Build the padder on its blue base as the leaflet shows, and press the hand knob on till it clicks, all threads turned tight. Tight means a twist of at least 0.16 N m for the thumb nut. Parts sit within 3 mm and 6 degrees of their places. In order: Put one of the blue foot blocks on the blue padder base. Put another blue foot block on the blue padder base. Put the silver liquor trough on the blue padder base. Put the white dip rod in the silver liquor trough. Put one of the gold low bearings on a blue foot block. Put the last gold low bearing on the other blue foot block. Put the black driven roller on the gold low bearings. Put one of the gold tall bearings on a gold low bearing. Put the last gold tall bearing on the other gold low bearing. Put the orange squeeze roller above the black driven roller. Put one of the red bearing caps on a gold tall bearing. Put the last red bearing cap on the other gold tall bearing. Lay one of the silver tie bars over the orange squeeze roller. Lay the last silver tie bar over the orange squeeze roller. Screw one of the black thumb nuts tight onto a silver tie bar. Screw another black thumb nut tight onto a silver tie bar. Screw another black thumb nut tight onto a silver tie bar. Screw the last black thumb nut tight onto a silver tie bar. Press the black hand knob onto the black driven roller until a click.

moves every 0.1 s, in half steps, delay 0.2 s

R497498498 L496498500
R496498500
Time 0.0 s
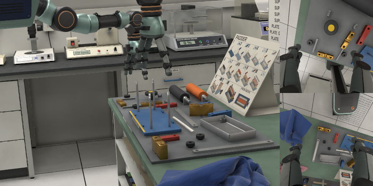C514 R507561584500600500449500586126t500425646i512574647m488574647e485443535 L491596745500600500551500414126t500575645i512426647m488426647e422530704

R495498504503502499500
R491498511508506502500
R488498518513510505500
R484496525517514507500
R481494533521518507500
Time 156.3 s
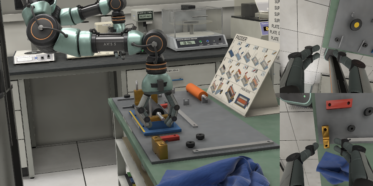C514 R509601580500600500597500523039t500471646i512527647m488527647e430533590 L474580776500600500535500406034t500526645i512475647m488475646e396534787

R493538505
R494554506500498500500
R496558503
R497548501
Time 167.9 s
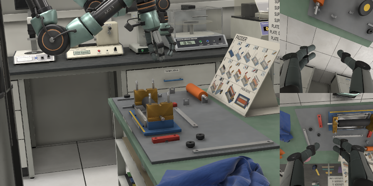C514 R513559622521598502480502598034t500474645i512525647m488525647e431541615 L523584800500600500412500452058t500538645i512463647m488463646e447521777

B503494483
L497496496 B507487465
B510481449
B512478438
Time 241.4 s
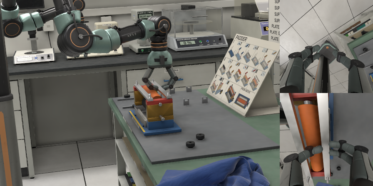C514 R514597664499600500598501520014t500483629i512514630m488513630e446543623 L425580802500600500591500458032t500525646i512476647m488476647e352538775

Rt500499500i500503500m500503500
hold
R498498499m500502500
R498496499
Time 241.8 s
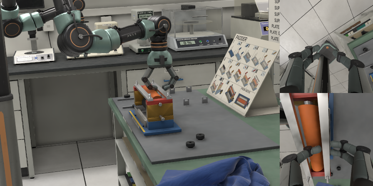C514 R514597664499600500598501520020t500480629i512517630m488517630e446543623 L425580802500600500591500458032t500525646i512476647m488476647e352538775

R498490499
R498470499
R498448499
R499440497
R498444499
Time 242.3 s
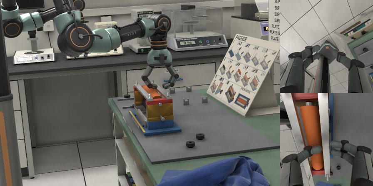C514 R514594664499600500598501520020t500480629i512518630m488518630e446542623 L425580802500600500591500458032t500525646i512476647m488476647e352538775

R498466499500500500500
R498488499
hold
hold
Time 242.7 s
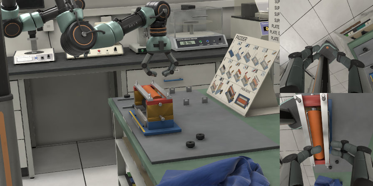C514 R514583664500600500598500520020t500480629i512518630m488519630e449541621 L425580802500600500591500458032t500525646i512476647m488476647e352538775

Rt500498503i500503503m500502503
Rt500490510i500514511m500513511
Rt500469518i500534518m500534518
Rt500455515i500543514m500543514
Rt500456506i500538506m500538506
Rt500473500
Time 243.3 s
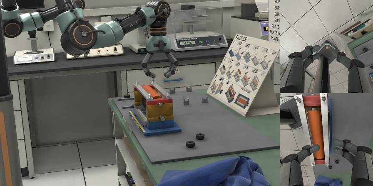C514 R514584664499600500598501520044t500470639i512531641m488531642e449541621 L425580802500600500591500458032t500525646i512476647m488476647e352538775

Rt500487498i500514498m500514498
hold
Rt500498499
R505496482501498498500t500508500i500491500m500491500
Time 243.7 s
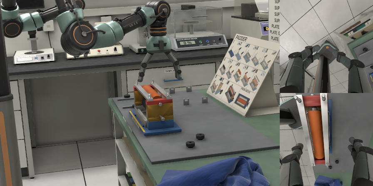C514 R514584664499600500598501520125t500427646i512569648m488569648e449541621 L425580802500600500591500458032t500525646i512476647m488476647e352538775

R517496457501496498500t500511500i500488500m500488500
R531498428500494500500t500511499i500489499
R541500406500490500500t500509499i500490499m500491499
R546498397500490500500t500507499i500489499m500490499
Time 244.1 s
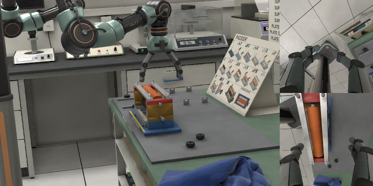C514 R515583660500600500598500521116t500432646i512565647m488566648e450539616 L425580802500600500591500458032t500525646i512476647m488476647e352538775

R547498396500490500500t500506500i500488500m500489500
R545498399501490498500t500506500i500487500m500489500
R544498401501490498500t500507500i500487500m500488500
R539512414500490500500t500508500i500487500m500488500
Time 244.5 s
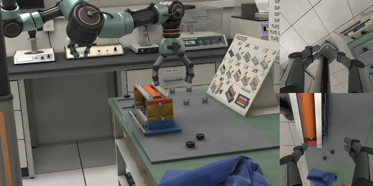C514 R525583640500600500596500528094t500442645i512552646m488554647e458527597 L425580802500600500591500458032t500525646i512476647m488476647e352538775

R527536435t500508500i500488500m500488500
R515556465501496498500t500509500i500488500m500488500
R505560487t500509500i500495500m500488500
R498548499t500509500i500495500m500495500
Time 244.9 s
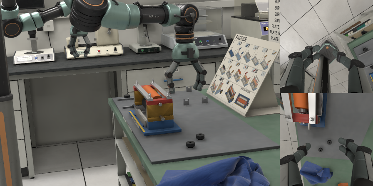C514 R534589621499600500594500534068t500452646i512536646m488539647e462519590 L425580802500600500591500458032t500525646i512476647m488476647e352538775

R496520503498500499500t500511500m500495500
R497502501t500511500
Rt500506499i500494499m500492499
Rt500502500i500499500m500499500
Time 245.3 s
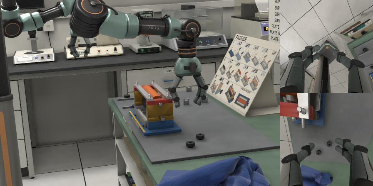C514 R535597620500600501594500535052t500461646i512530646m488531647e461523593 L425580802500600500591500458032t500525646i512476647m488476647e352538775

Rt500506499i500496500m500496499 B501498495
Rt500502500i500502500m500503500 B505492480
Ri500502500m500502500 B509486463
B512481452
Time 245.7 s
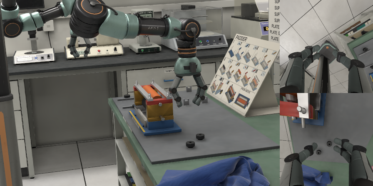C514 R535597619500600500594500535042t500468645i512527646m488527646e461523593 L426580802500600500591500458032t500525646i512476647m488476647e353538775

B511482453
B509486464
B504494482
hold
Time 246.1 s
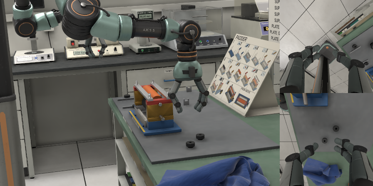C514 R533597595500600500598500522041t500470645i512529646m488528646e455523578 L451580790500600500584500446032t500525646i512476647m488476647e375538773

hold
hold
hold
hold
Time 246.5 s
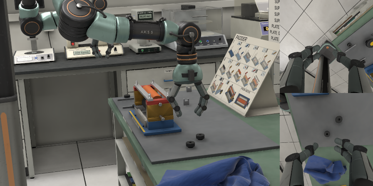C514 R531596592500600500598500520042t500470645i512529646m488528646e454523577 L452580789500600500583500445032t500525646i512476647m488476647e375537774

hold
hold
hold
hold
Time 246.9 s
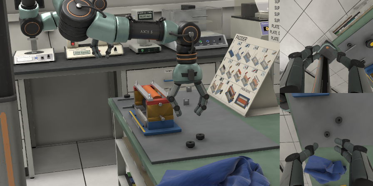C514 R532597592500600500598500520042t500470645i512529646m488528646e455523578 L453580789500600500583500445032t500525646i512476647m488476647e376538773

hold
R500528500
R503560499
R502582501
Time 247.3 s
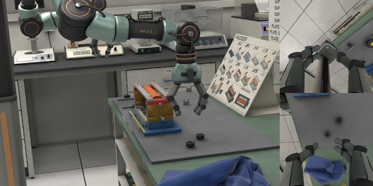C514 R531597592500600500598500520042t500470645i512529646m488528646e455524579 L452580789500600500583500445032t500525646i512476647m488476647e376538773

R502592501
R499580502498500499500
R497558501
R498534499
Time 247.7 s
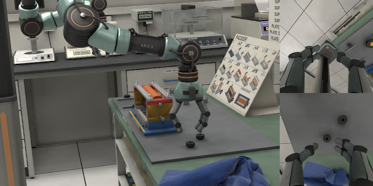C514 R532613592500600501598500520042t500470645i512529646m488528646e457529587 L452580789500600500583500445032t500525646i512476647m488476647e376538773

R498516499
R498504499
hold
hold
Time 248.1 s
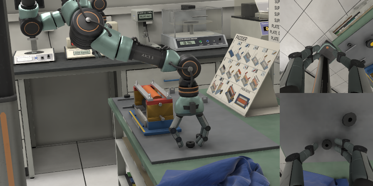C514 R532622592500600500598500520042t500470645i512529646m488528646e459532593 L452580789500600500583500445032t500525646i512476647m488476647e376538773

hold
hold
hold
R499498502
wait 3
Rt500504500i500496500m500495500
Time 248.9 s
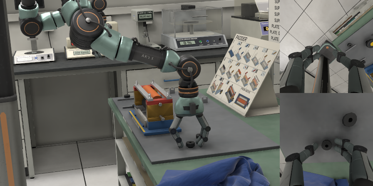C514 R532622592500600500598500520042t500470645i512529646m488528646e459532593 L452580789500600500583500445032t500525646i512476647m488476647e376538773

hold
Rt500504500
Rt500504500i500496500m500495500
Rt500504500i500496500m500496500
Rt500504500m500496500
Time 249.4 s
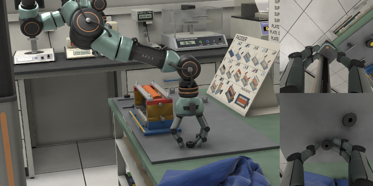C514 R532622592500600500598500520034t500474645i512526646m488524646e459532593 L452580789500600500583500445032t500525646i512476647m488476647e376538773

Rt500504500i500496500m500495500
Rt500504500i500496500
Rt500504500m500496500
Rt500499500i500496500m500499500
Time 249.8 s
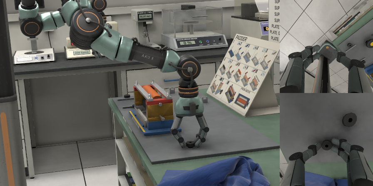C514 R532622592500600500598500520023t500479645i512521646m488518646e459532593 L452580789500600500583500445032t500525646i512476647m488476647e376538773

Ri500496500m500501500
hold
R497500501t500505499i500499500m500496499
Rt500515495i500492497m500489496
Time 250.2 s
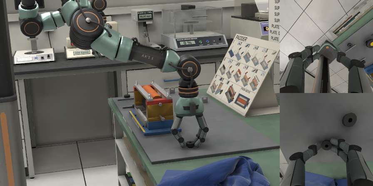C514 R532622592500600500598500520023t500478645i512518646m488518647e459532593 L452580789500600500583500445032t500525646i512476647m488476647e376538773

Rt500516495i500491497m500488496
Rt500512496m500491497
R498482499t500513495i500489496m500489496
R498454499t500516494i500487495m500487495
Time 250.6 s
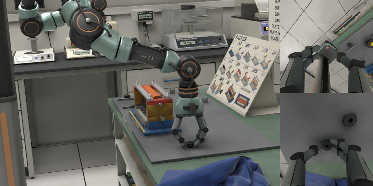C514 R532622592500600500598500520018t500481645i512517646m488517646e459532593 L452580789500600500583500445032t500525646i512476647m488476647e376538773

R496426503500496500500
R492408510500486500500t500518493i500486495m500485495
R487398520500468500500t500520492i500484494m500483494
R479396534502448501500t500522490i500482493m500482493
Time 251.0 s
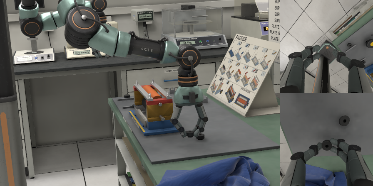C514 R532612593500600500598500522018t500481645i512517646m488516646e456530588 L452580789500600500583500445032t500525646i512476647m488476647e376538773

R474402543502436501500t500523489i500481492m500481492
R475410545499434502500
R475426545499434502500
R475458545502434501500
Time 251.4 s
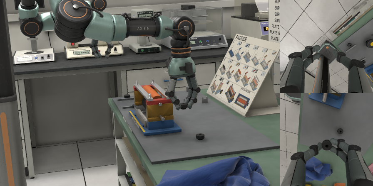C514 R528591600501600500582499557017t500482645i512517646m488515646e452523577 L452580789500600500583500445032t500525646i512476647m488476647e376538773

R473484544502430501500
R471494548502426501500t500520491i500482493m500484493
R469496551499422502500t500517493i500485494m500487495
R469498551499422502500t500519492i500483493m500485494
